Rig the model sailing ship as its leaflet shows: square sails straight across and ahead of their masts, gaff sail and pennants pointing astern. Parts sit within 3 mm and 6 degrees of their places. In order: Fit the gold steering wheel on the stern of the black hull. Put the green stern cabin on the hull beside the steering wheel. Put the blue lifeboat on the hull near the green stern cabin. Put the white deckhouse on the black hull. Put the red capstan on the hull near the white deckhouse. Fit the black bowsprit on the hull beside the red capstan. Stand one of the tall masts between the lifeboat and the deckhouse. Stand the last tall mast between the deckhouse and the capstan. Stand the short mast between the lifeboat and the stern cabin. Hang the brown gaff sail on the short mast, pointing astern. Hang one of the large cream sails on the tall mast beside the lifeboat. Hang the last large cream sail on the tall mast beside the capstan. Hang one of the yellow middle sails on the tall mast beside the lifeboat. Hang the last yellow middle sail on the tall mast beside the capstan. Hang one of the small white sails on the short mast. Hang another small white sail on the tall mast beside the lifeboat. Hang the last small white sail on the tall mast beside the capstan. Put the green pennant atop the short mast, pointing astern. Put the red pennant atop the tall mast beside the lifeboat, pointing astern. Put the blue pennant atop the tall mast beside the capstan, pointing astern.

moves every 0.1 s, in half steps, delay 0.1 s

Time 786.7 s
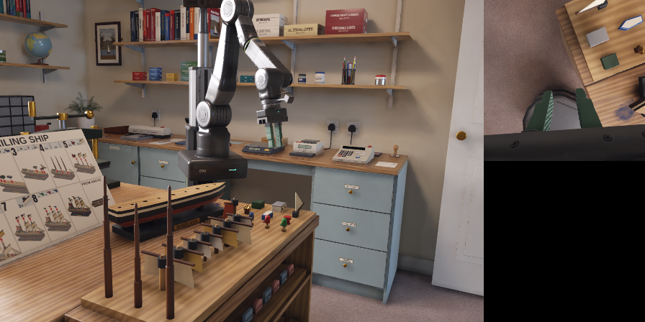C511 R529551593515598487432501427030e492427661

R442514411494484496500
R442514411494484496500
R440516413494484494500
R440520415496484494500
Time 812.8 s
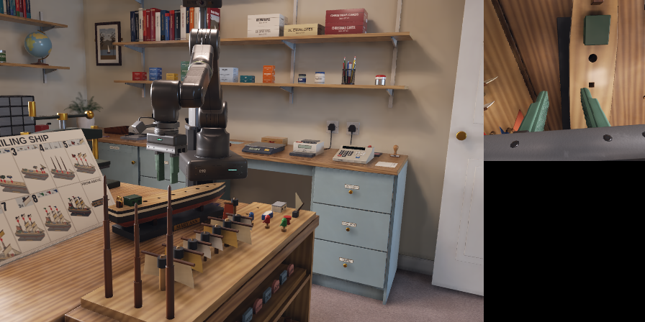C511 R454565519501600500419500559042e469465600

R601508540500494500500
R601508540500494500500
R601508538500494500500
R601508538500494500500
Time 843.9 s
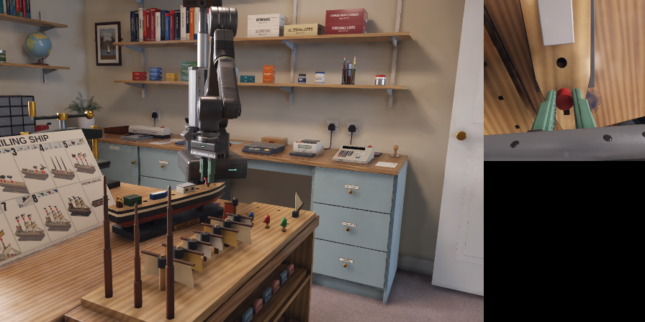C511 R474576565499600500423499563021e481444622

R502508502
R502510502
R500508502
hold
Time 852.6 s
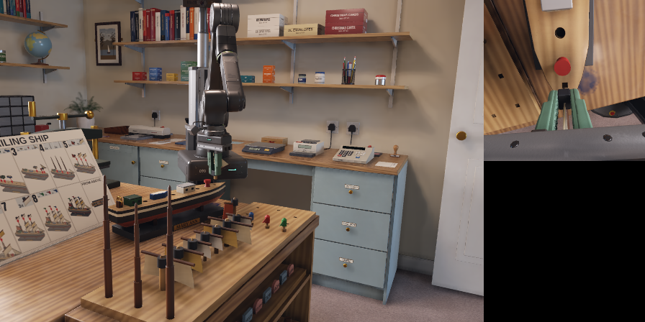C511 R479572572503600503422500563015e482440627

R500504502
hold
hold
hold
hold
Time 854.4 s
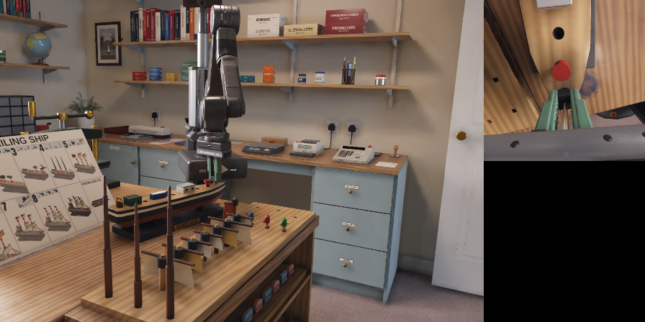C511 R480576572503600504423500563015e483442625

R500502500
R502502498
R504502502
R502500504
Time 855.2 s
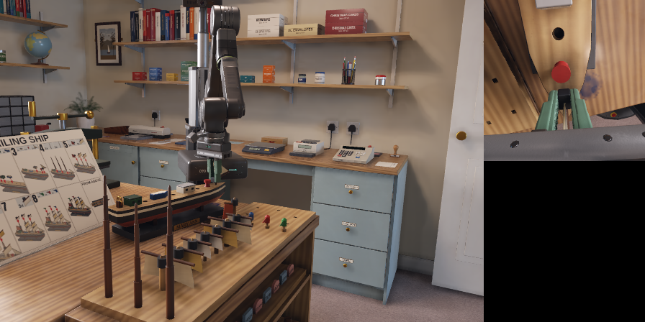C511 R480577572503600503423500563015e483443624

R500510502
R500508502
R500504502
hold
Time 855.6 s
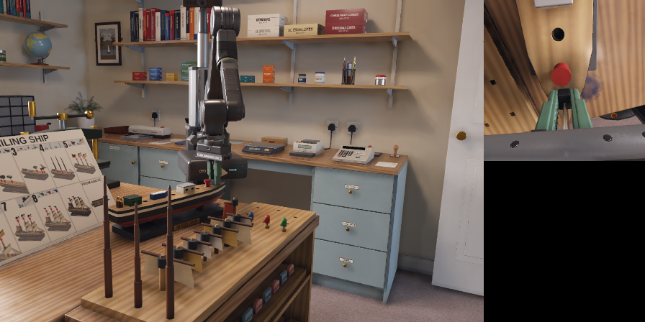C511 R480579572503600504423500563015e483444623

hold
R500500502
R500500502500500500515
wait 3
R500498502
hold
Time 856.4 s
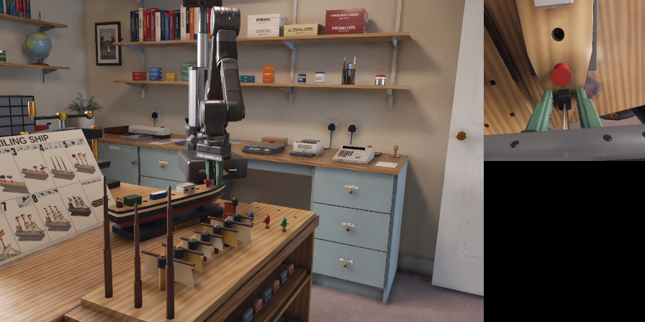C511 R480579572503600504423500563030e483444622

R500496502
R500484502
R500468502
R500454502
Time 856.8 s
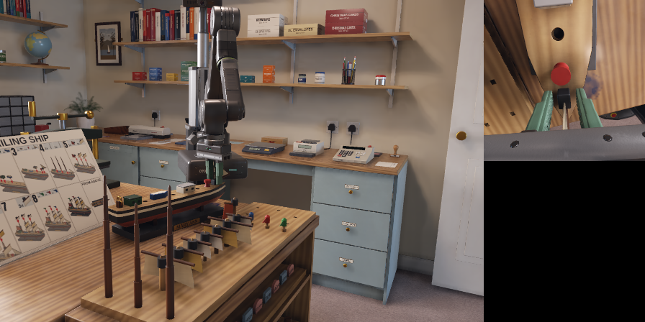C511 R480578572503600504423500563030e483443623

R500446502
R500432502
R500420500
R504416496
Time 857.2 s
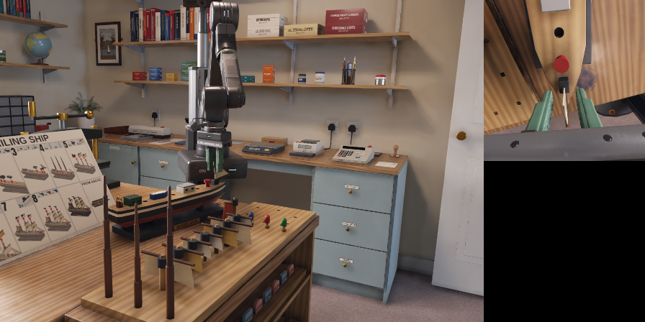C511 R480566572503600504423500563030e481438631

R510422490500502502500
R523444476
R531470465
R529488465500500500500
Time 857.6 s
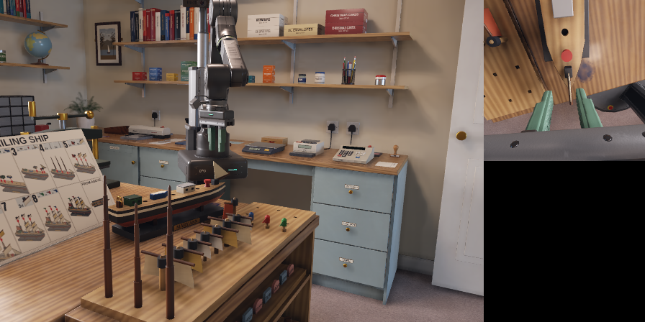C511 R482550569502600503423500564030e480433639

R523492474
R512494488
hold
hold
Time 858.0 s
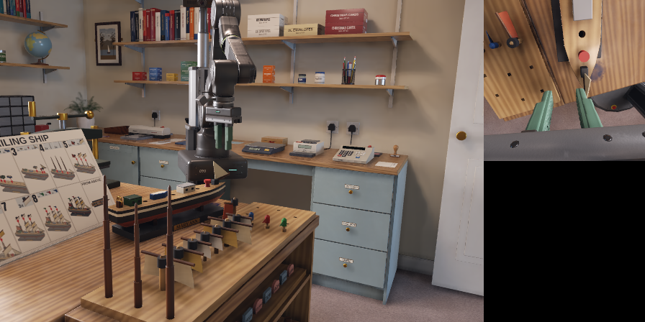C511 R487548563502600503423499564030e483435636

R500500502
hold
B501502499
B503506496
B505512494
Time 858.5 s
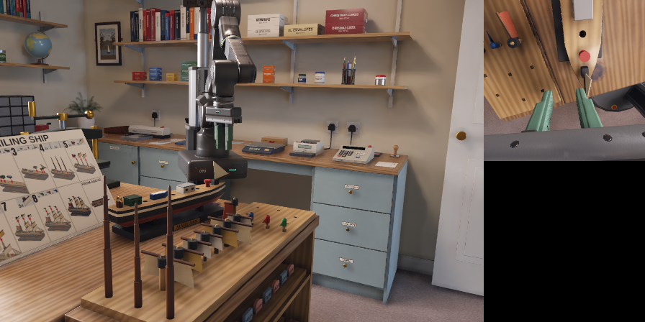C511 R487549563502600503423500564030e483435636

B507517491
B508521489
B510525486
B513529484
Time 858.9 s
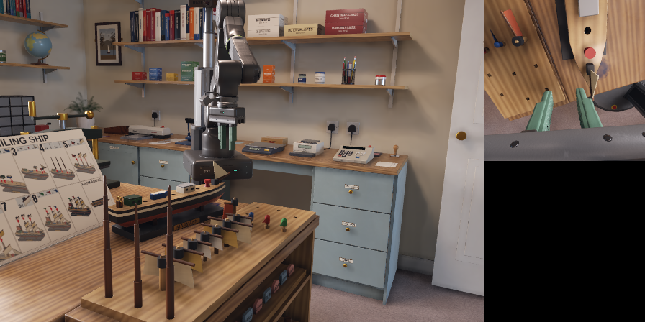C511 R491549562502600503425500566030e488435635

B515534481
B516538479
B518542477
B520546475
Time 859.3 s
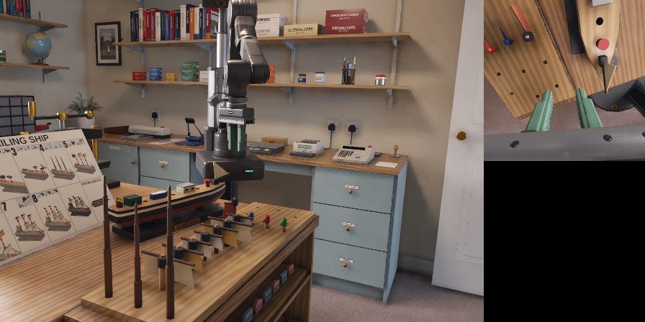C511 R498549559502600503429500570030e500435632

B521549473
B523552472
B524555470
B526558468
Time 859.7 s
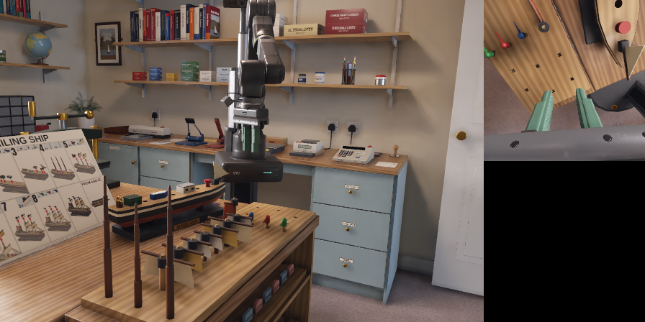C511 R509548555503600503434500575030e517435627

B527560466
B528563465
B528565465
B529566464
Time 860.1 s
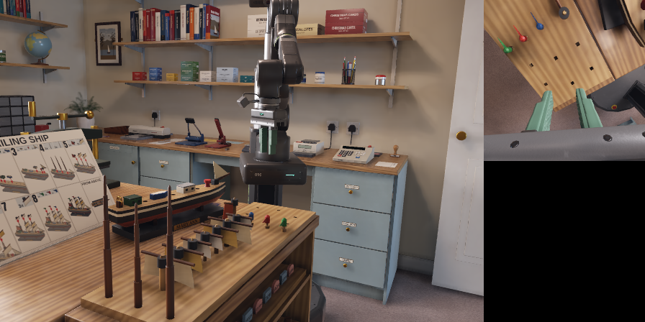C511 R522549547503600502442500582030e537435619

B530567463
B531568462
B531569462
B531570461
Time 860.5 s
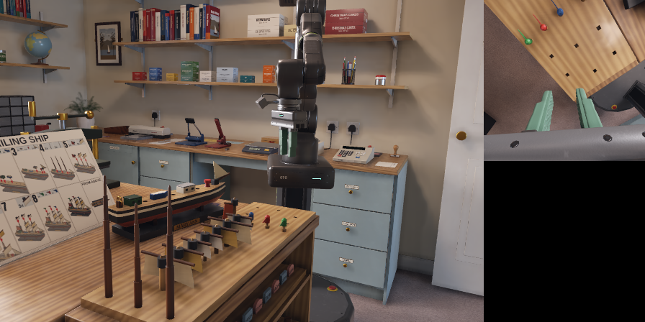C511 R537549538503600502451500587030e559435608

B531570461
B531569462
B531568463
B530568463
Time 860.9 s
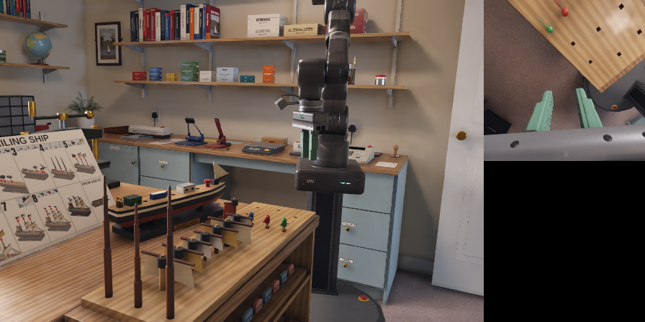C511 R550549527503600502462500592030e580435593

B530567463
B529565464
B528563465
B527561466
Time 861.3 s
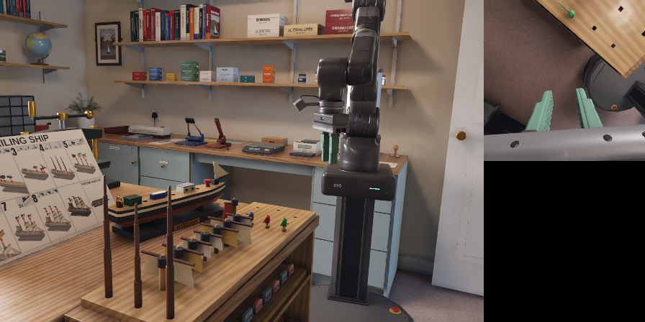C511 R561549514503600501472500596030e598435577

B526558468
B524556469
R500498503 B523553471
B522550472
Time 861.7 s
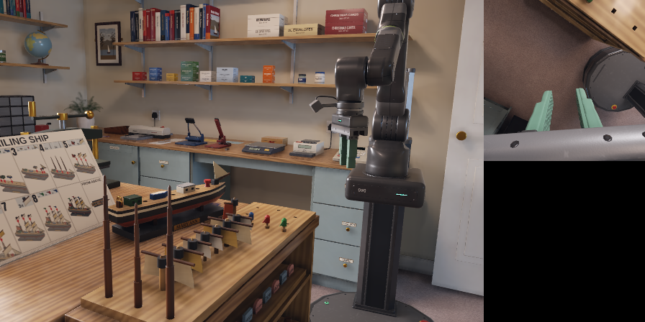C511 R570549502504600501482500598030e613435561

B520546475
B518543477
B517539479
B515535480
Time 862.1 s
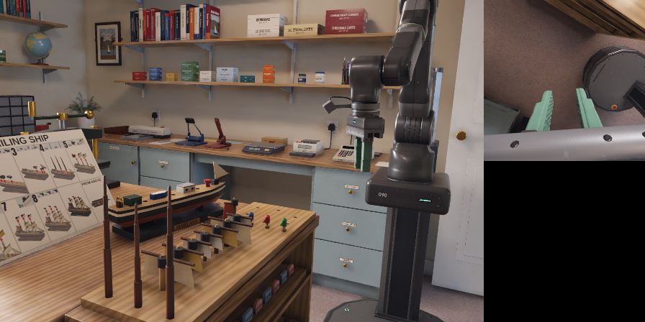C511 R576548492504600501489500599030e624435548

B513530483
B511526486
B509522488
B507517490
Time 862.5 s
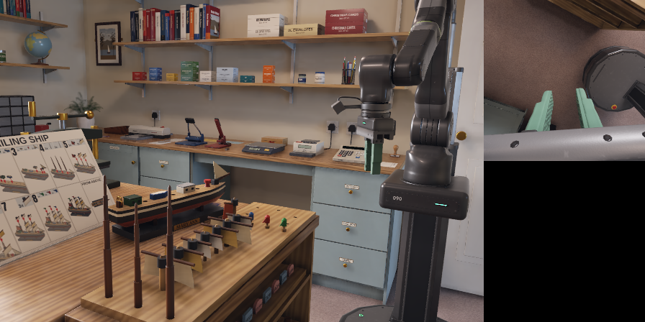C511 R580548486504600501494500600030e630435538

B505512493
B504508496
hold
B505502497
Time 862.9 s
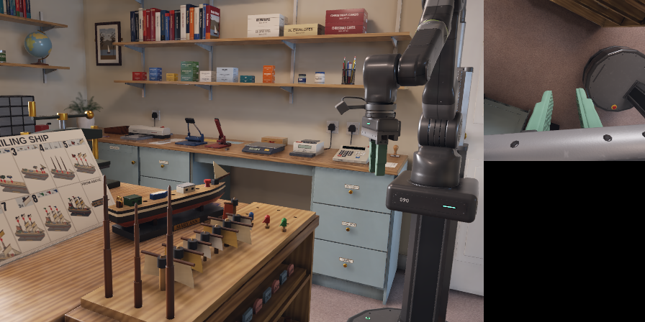C511 R581548483504600501497500600030e633435534

B512503493
B521506487
B530509482
B538511477
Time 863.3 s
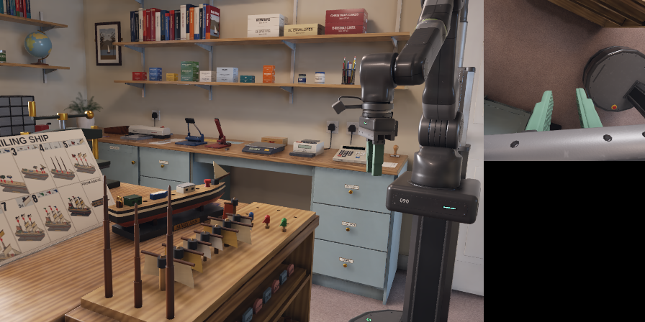C511 R578548480504600500499500600030e630435530

B546513473
B552515469
B558516466
B562517463
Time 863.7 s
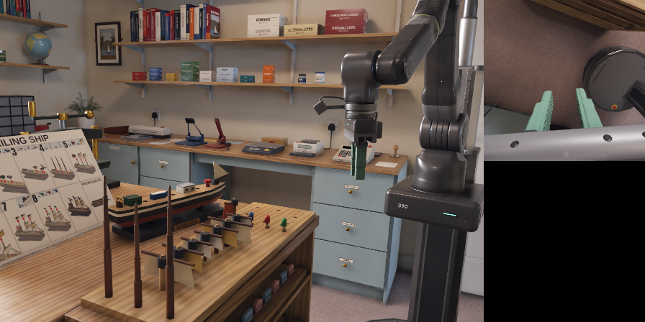C511 R564548468504600500507500600030e621435514

B565518461
B567518460
B569518460
B568518460
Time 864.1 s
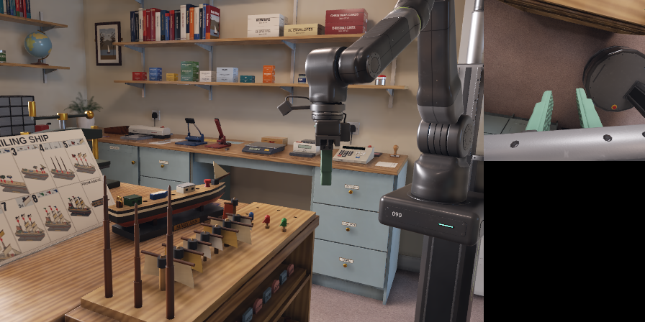C511 R543548454504600500518500598030e604435493

B566518461
B563517462
B560516464
B554515468
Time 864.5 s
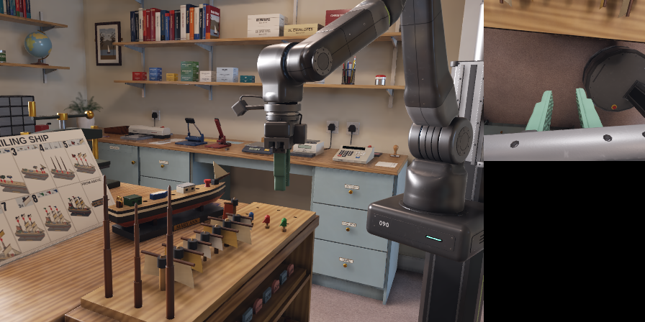C511 R519548441504600499529500596030e585435473

B548514472
B541512476
B533509480
B524507485
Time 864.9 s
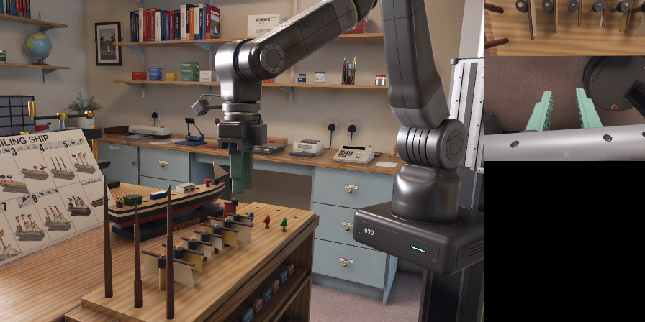C511 R501548433504600499538500593030e569435460

B515505490
B507502496
hold
hold
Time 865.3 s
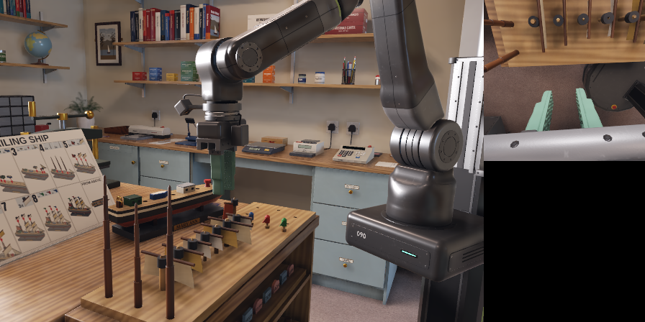C511 R494548432504600499541500591030e563435456

hold
hold
R499482497
R496462492
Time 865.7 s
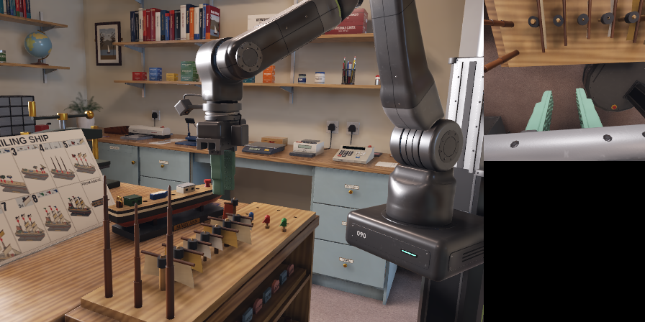C511 R494548432504600499540500591030e563435456

R484450478499502502500
R469448459501504503500
R453454442
R445460428501502503500
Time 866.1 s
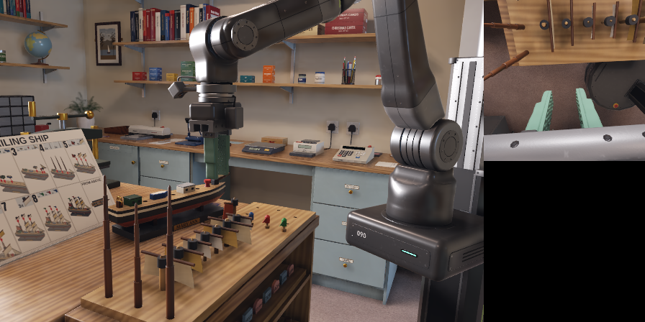C511 R490539427503600499542500591030e564435455

R440466425
R443472428499504502500
R456504445499504504500
R471536464
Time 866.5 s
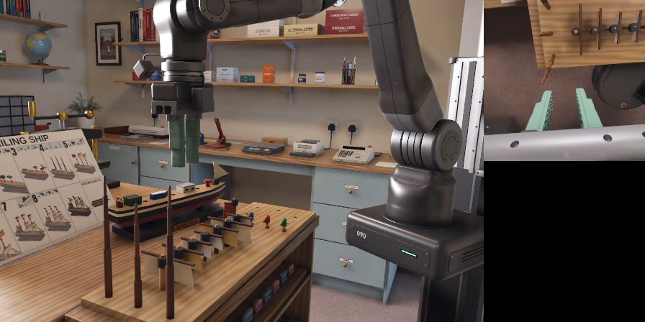C511 R478532411502600500544499590030e556442447

R486552483
R495550494
R502538501
R504526501
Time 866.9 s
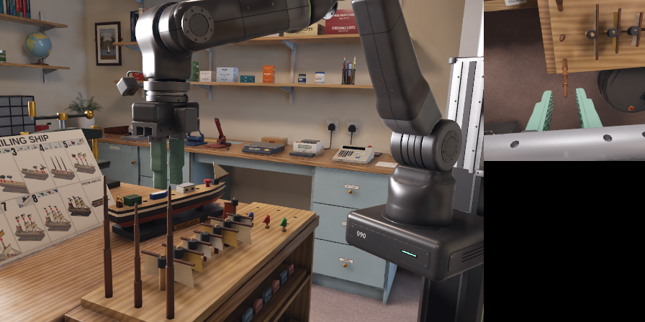C511 R473541406500600500544500590030e551447442

hold
R502504501
hold
hold
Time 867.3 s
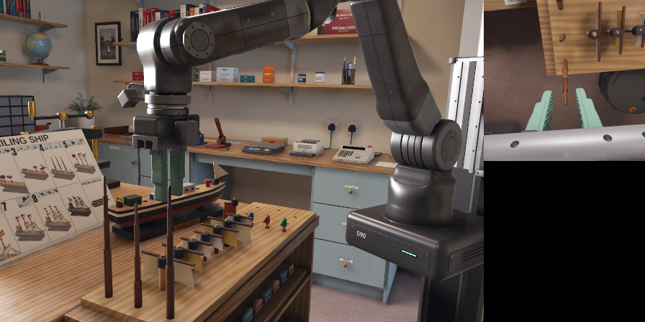C511 R473545406500600499544500590030e550448441

R501514503502502501500
R503530503
R504544501
R501546503
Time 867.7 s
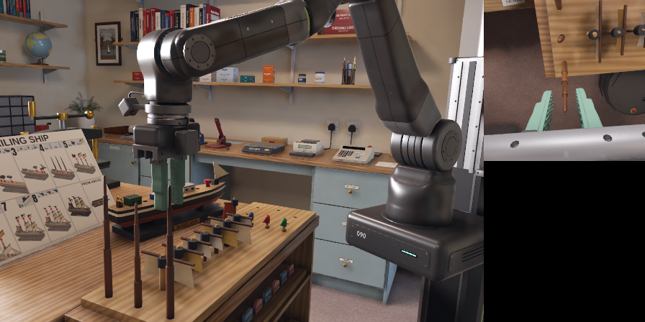C511 R474550406500600500545500589030e549449441

R501540503
R501530503
R502518501
R502510501
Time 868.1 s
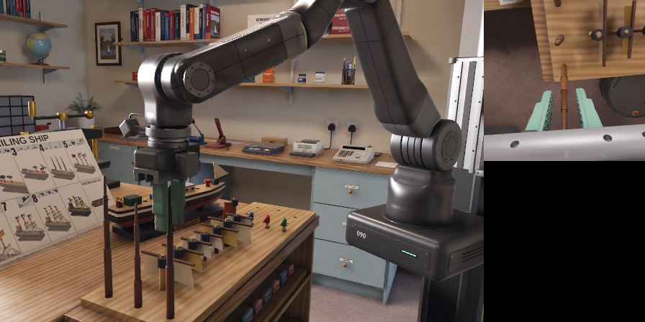C511 R474558406500600500545500589030e547452439

hold
hold
R502498501500500500470
hold
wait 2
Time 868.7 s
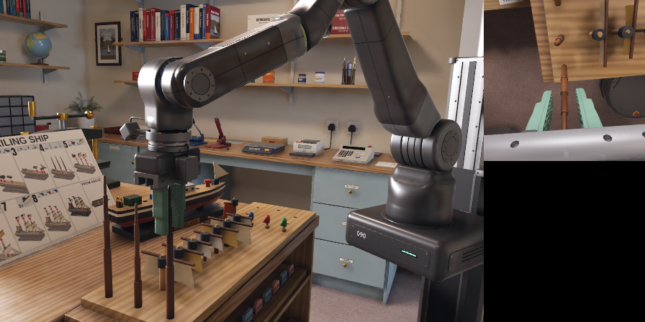C511 R474559406500600500545500589030e547452438

hold
hold
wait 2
R502488501
R502478501
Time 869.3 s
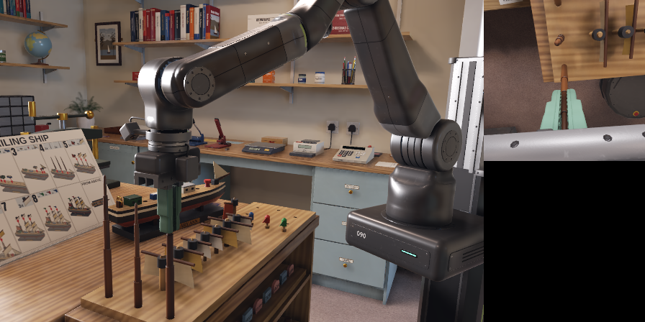C511 R474559406500600500545500589007e547452438

R502470501
R501466503
R501454504
R500442508500502500500
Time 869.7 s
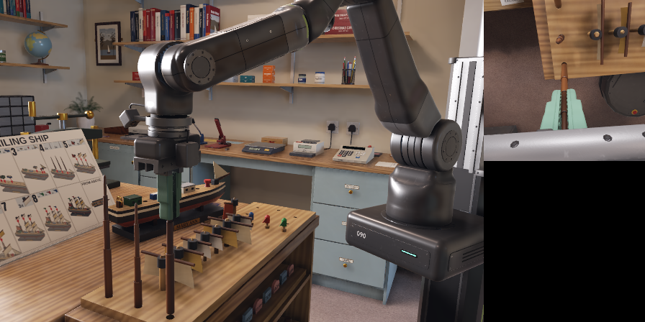C511 R474552406500600500545500589007e548450440

R497428522500504500500
R495420538500504500500
R491424562500504500500
R487434582500504500500
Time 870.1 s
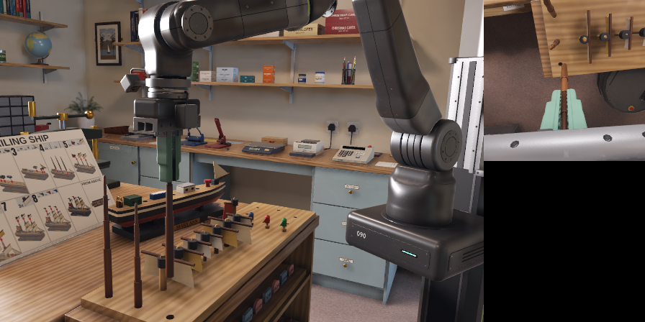C511 R472537412500600500547500588007e552445445

R485450596500504500500
R485464602500506500500
R484478606503506499500
R483486608502504501500
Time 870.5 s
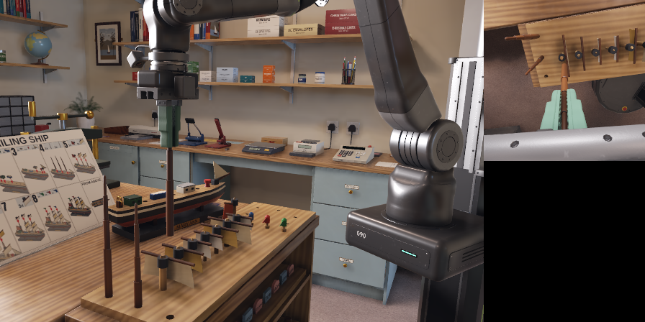C511 R469527433500600500551500586007e554440455

R483492608502504501500
R483492608500506500500
R483494608500506500500
R483494608
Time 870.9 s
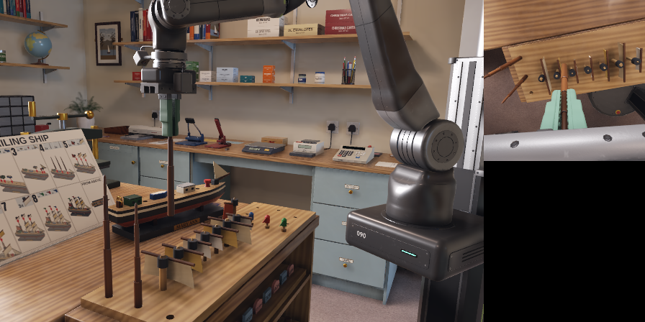C511 R465526456500600500554500584007e553438465

R483492608502504501500
R484492606502506501500
R484494606502506501500
R485494608500504500500
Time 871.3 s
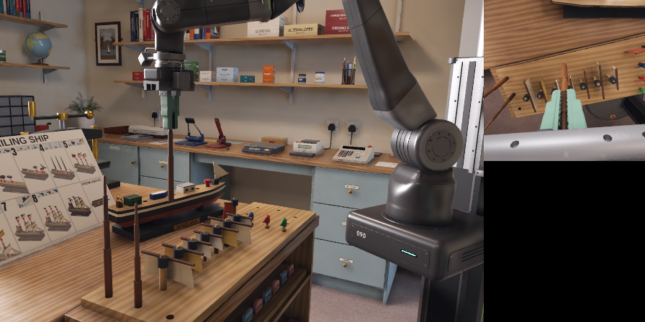C511 R461524479500600500557500582007e550439474

R485492608500504500500
R484492606502504501500
R484494606502506501500
R484494606
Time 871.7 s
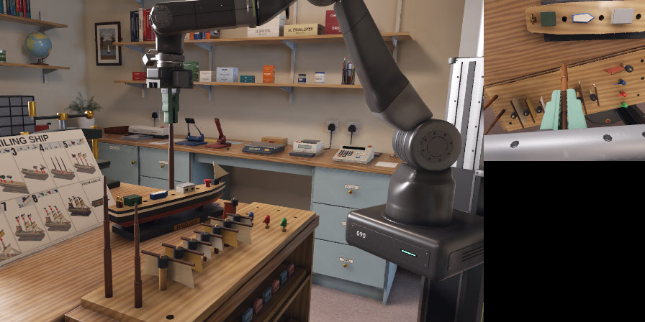C511 R457523502500600500559500581007e546441483

R486496607500504500500
R485498604502506501500
R485504596
R488510586502504501500
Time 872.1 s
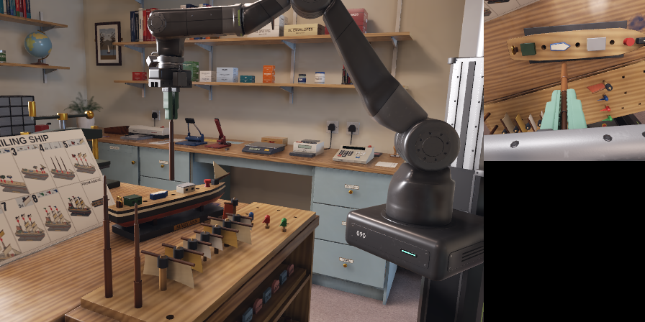C511 R453523525500600501562499578007e539446493

R491518569
R495522551500502500500
R498524527
R501520511499502502500
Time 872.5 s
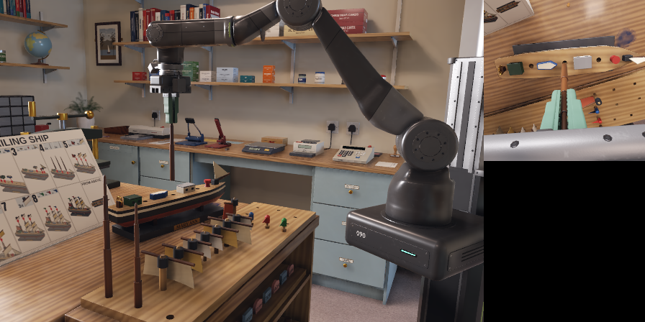C511 R451528539501600501564499577007e534452500

R504512501
hold
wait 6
R504500499
R505504497
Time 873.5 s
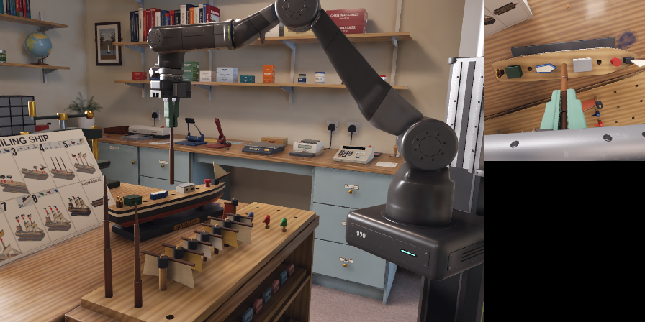C511 R451530539500600500564500577007e534453501

R506508495
R504508495
R506508495
R506508495
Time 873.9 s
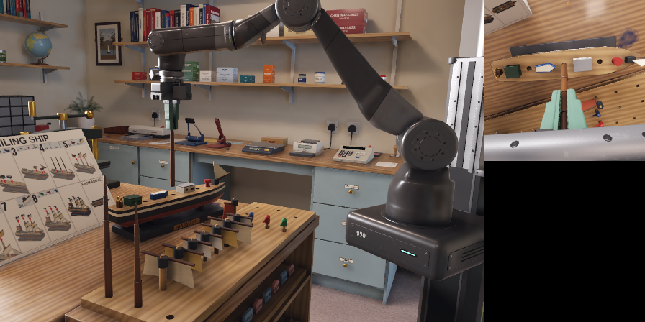C511 R451532539500600500564500577007e534453501

R508508496
R506508495
R505508497
R504510499
